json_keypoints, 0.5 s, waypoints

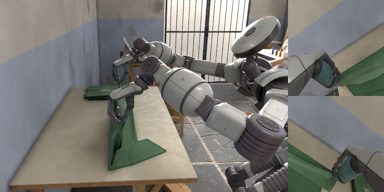R 868 -264 221, 10 0 -100, 99 11 10, 0, tips 20 44 154, 30 64 155, 6 64 154. L 792 345 220, 9 1 -100, -99 -12 -9, 0, tips 21 -42 154, 30 -62 155, 6 -63 154. Base. Camera 654 1377 658, 4 -95 -31, -100 -4 1
{"right": {"points": [855.7, -263.9, 340.0, 857.7, -264.7, 219.6, 877.5, -262.4, 221.6], "thumb": [20.4, 44.4, 153.7], "index": [30.4, 64.0, 155.2], "middle": [6.1, 64.2, 153.8]}, "left": {"points": [780.7, 343.3, 339.9, 782.0, 343.5, 219.5, 801.7, 346.0, 221.4], "thumb": [21.4, -42.5, 154.0], "index": [30.1, -62.0, 154.7], "middle": [5.9, -63.0, 154.3]}, "base": [0.0, 0.0, 0.000]}

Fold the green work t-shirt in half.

{"right": {"points": [803.2, -270.4, 307.0, 804.4, -271.1, 186.6, 824.2, -268.8, 188.4], "thumb": [24.9, 77.9, 140.0], "index": [28.4, 41.3, 144.7], "middle": [6.7, 55.7, 149.4]}, "left": {"points": [726.4, 337.4, 307.3, 727.0, 337.7, 186.8, 747.3, 340.2, 188.7], "thumb": [25.2, -77.5, 140.1], "index": [28.2, -39.8, 145.0], "middle": [6.7, -53.2, 149.0]}}
